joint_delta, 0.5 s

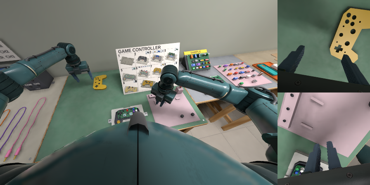R joints 59 37 -73 115 67 -97 111, 383 -120 85, 0 0 -100, -62 -79 0, 15. L joints 75 42 -79 56 80 -84 30, 582 371 89, 0 0 -100, 28 -96 0, 80. Torso joints 418. Base. Head 0 52. Camera 106 -1 535, 62 0 -78, -1 -100 0

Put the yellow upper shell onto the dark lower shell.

L500501500502500500501500 B509501449
